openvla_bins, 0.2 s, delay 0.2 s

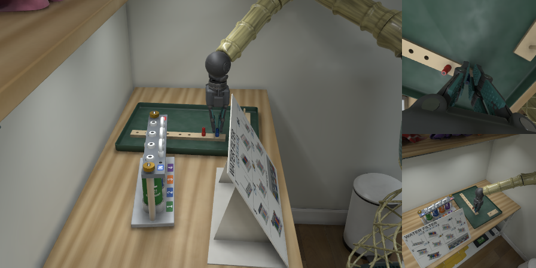R 58 -32 1530, 0 88 47, 100 -3 5, 11. Base. Camera 1557, 0 -88 -48

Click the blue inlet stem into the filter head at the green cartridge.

128 121 124 128 128 128 0 128 128 128
